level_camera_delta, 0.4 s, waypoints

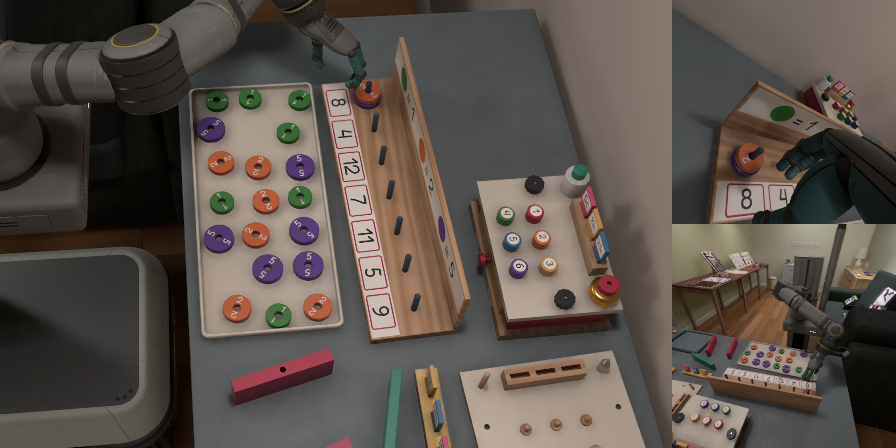R 68 1140 948, 0 100 0, 86 -1 -51, 43, tips 12 11 104, 17 67 105, 4 68 105. Base. Camera 1226, 5 86 51, 100 -6 0

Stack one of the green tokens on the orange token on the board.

R386536498500474501499t500500500i500499500m500500500 B500500500
